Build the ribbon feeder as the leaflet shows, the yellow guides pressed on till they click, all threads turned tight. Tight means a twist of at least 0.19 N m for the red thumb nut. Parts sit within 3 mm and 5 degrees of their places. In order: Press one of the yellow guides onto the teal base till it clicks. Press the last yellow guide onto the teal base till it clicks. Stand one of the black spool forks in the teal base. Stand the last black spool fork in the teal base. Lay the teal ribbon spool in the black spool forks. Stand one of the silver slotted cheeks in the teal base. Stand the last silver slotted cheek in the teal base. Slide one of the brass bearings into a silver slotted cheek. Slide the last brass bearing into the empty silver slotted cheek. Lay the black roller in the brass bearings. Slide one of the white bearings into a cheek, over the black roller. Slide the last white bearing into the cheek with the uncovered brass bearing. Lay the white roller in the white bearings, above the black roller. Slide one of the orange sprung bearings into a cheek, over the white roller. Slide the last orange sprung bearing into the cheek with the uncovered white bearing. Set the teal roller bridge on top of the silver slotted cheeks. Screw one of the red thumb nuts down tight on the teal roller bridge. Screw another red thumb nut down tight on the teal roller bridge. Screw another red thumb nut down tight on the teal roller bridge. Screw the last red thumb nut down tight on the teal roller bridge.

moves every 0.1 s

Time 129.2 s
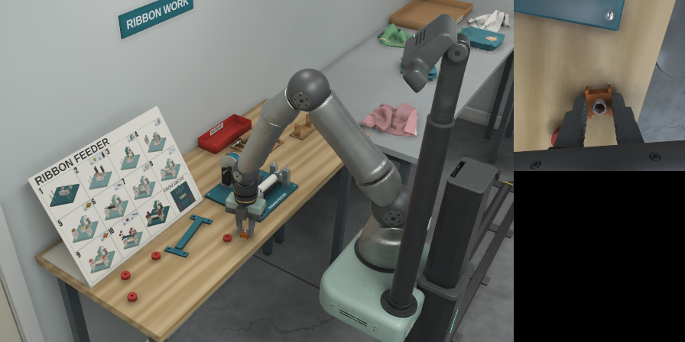C536 R494794575500600500594500465025e531658548

R500500500
hold
R500500500500500500494
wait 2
R500486500
R500470500
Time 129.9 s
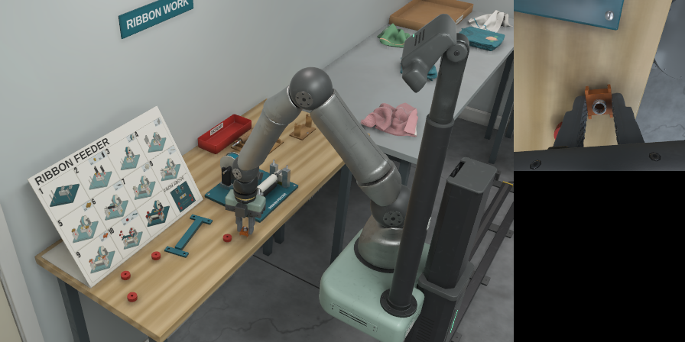C536 R494790575500600500594500465025e533656547

R500455500
R501445503500499500500
R505443511500494500500
R510449522500487500500
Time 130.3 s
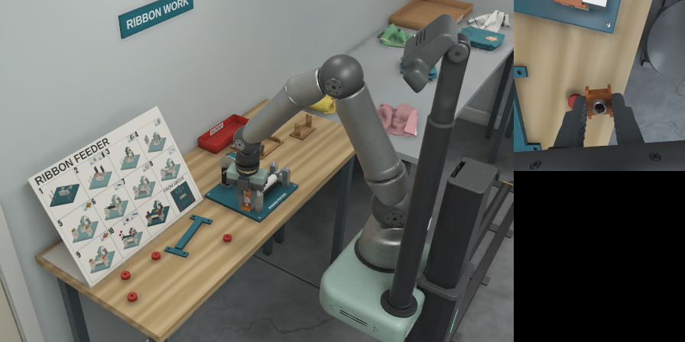C536 R495769577499600500595501469025e548646542

R516465537500478499500
R521481549500471499500
R524493555500467500500
R525499556501466500500
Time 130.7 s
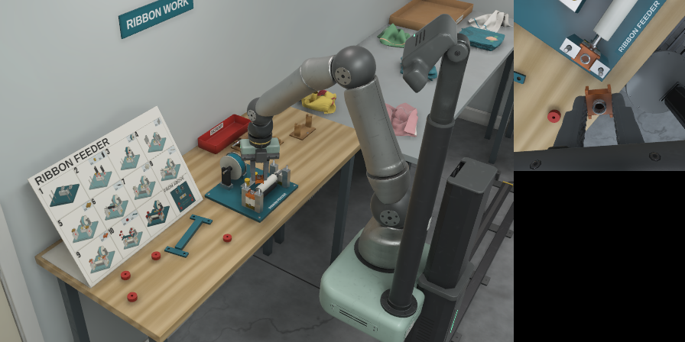C536 R504759597500600499600500510025e556644549

R524501556501466500500
R524501555500466500500
R524501556500466500500
R523503554501467500500
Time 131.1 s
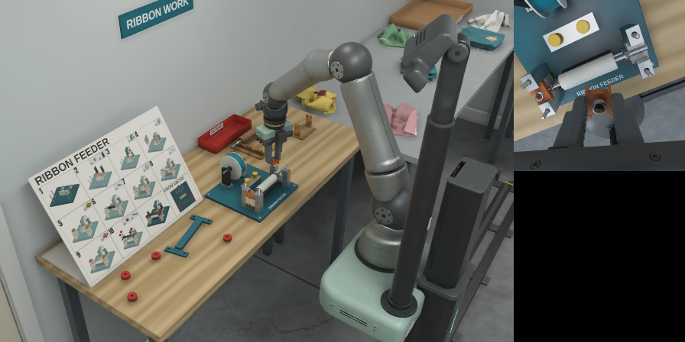C536 R517759625500600499578501563025e557647562

R519514544501473500500
R514525532501480500500
R508529518501488500500
R503526506
